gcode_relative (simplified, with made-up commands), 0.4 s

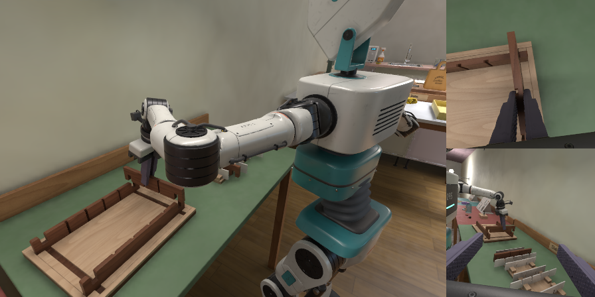R 325 -237 325, 23 97 -7, 97 -23 3, 128. L 392 512 100, 27 10 -96, 37 -93 1, 11. Base. Camera -266 721 538, 70 -56 -44, -61 -79 2

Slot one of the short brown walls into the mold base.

T2 G91 G1 X0.1 Y0.4 Z-14.9 A0.0 B0.0 C0.0 S0.5
